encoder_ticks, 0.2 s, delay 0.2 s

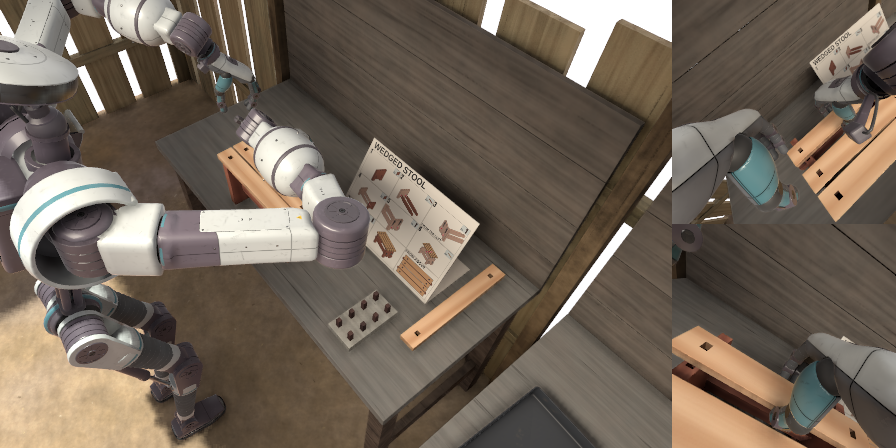R joints 98 36 -98 120 41 -81 91, 625 -6 203, 1 1 -100, 100 0 1, 47, tips 22 23 153, 29 90 155, 6 91 155. L joints 119 61 -100 130 74 -72 60, 557 178 343, -18 2 -98, -96 21 18, 55, tips 21 -20 153, 30 -96 155, 6 -95 154. Torso joints 531. Base. Camera 52 -949 1323, 37 48 -79, 79 -62 0
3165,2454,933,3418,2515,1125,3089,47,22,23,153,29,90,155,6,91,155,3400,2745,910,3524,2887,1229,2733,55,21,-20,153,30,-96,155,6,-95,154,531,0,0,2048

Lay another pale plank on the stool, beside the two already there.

3165,2454,934,3416,2515,1125,3088,50,23,21,153,30,92,155,6,93,154,3400,2745,910,3525,2887,1229,2733,55,21,-20,153,30,-96,155,6,-95,154,530,0,0,2048
